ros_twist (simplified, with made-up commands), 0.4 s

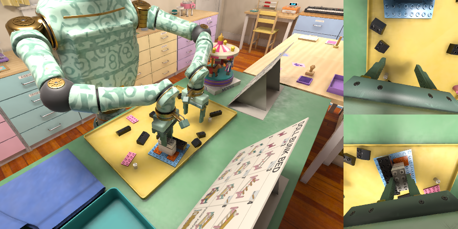R 521 -42 81, -1 1 -100, 22 -98 -1, 31. L 497 152 73, 0 0 -100, -100 0 0, 79. Base. Camera 883 -386 598, -55 56 -62, 72 69 -1

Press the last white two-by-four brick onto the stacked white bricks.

right_twist: {linear: {x: 0.000, y: -0.001, z: -0.031}, angular: {x: 0.00, y: 0.00, z: 0.00}}
right_gripper: {position: 0.021}
left_twist: {linear: {x: 0.000, y: 0.000, z: 0.000}, angular: {x: 0.00, y: 0.00, z: 0.00}}
left_gripper: {position: 0.079}
cmd_vel: {linear: {x: 0.000, y: 0.000}, angular: {z: 0.000}}
